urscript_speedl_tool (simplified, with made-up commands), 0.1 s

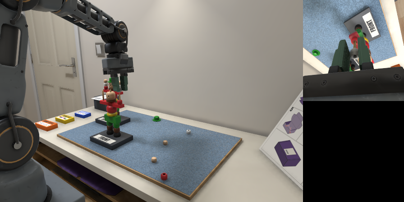R -114 153 746, 6 99 -10, -85 0 -52, 18. Base. Camera 382, -1 26 96, 100 2 0

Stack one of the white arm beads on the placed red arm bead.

speedl(in_tool([-0.005, 0.000, 0.021, 0.00, 0.00, 0.00]), a=5)
rq_move(217)
set_base([0.000, 0.000, 0.00])
